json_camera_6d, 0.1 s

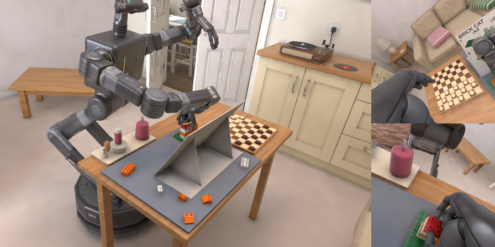R -4 26 1419, -17 94 30, -73 -32 60, 15, tips 18 25 107, 18 66 106, 6 45 63, -10 43 56, -22 42 51. L 91 -403 1471, -8 87 48, -84 -32 43, 96, tips 15 12 123, 21 -106 124, 4 -106 125, -13 -107 122, -28 -104 102. Base. Camera 785, 8 -87 -49
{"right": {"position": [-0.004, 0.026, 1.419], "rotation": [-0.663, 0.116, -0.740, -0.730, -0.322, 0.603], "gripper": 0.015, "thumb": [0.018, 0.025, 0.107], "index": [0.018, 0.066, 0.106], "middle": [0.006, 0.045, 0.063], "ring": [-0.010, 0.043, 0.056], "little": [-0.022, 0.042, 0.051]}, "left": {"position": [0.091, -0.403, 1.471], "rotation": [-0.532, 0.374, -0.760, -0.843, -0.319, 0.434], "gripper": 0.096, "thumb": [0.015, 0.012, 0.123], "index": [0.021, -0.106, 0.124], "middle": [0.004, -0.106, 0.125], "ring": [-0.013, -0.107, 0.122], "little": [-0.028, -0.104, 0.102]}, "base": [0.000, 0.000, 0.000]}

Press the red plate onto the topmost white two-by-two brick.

{"right": {"position": [-0.004, 0.025, 1.419], "rotation": [-0.662, 0.113, -0.741, -0.730, -0.323, 0.602], "gripper": 0.016, "thumb": [0.018, 0.024, 0.107], "index": [0.018, 0.067, 0.106], "middle": [0.006, 0.045, 0.063], "ring": [-0.010, 0.043, 0.056], "little": [-0.021, 0.042, 0.051]}, "left": {"position": [0.090, -0.403, 1.471], "rotation": [-0.532, 0.374, -0.759, -0.843, -0.318, 0.434], "gripper": 0.096, "thumb": [0.015, 0.012, 0.123], "index": [0.021, -0.106, 0.124], "middle": [0.004, -0.106, 0.125], "ring": [-0.013, -0.107, 0.122], "little": [-0.028, -0.104, 0.102]}, "base": [0.000, 0.000, 0.000]}
